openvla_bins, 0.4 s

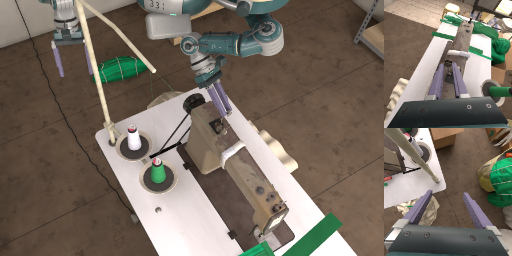R -372 -182 1245, 2 83 56, -99 10 -11, 80. L 104 -55 1201, 46 85 25, -60 51 -62, 19. Camera 1268, 4 -56 -83

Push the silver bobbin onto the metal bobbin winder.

128 128 128 128 128 128 255 100 125 143 147 183 114 41
